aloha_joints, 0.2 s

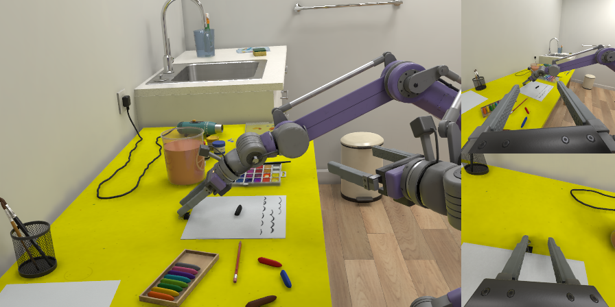R joints -13 47 101 158 -30 20, 775 -28 22, 78 1 -62, 6 -100 7, 42. L joints 55 17 107 92 113 87, 377 383 283, 52 -85 -7, -85 -52 11, 80. Torso joints 163. Camera 472 1252 588, 12 -94 -31, -99 -11 -7
[0.951, 0.300, 1.876, 1.606, 1.974, 1.526, 1.00, -0.224, 0.825, 1.767, 2.753, -0.525, 0.350, 0.52, 0.163]

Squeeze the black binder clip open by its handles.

[0.946, 0.305, 1.873, 1.604, 1.968, 1.528, 1.00, -0.223, 0.889, 1.738, 2.727, -0.554, 0.356, 0.52, 0.162]
